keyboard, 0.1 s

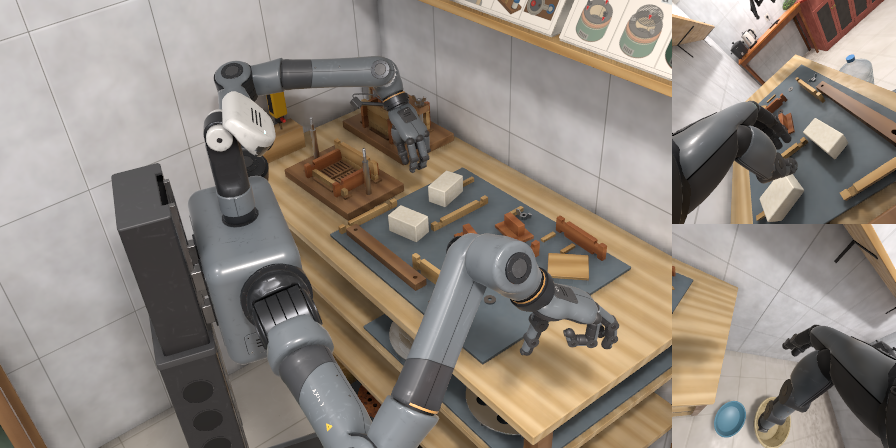R 250 878 816, 1 100 -1, 100 -1 9, 96, tips 17 -13 122, 29 106 123, 6 107 125, -13 40 67. L 63 1000 1556, 3 100 -3, -51 4 86, 25, tips 17 -26 124, 25 -68 124, 6 -68 124, -13 -40 67. Base. Camera 1163, -7 60 80, 99 12 0

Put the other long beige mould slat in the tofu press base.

L> d7 s19 e6 x1
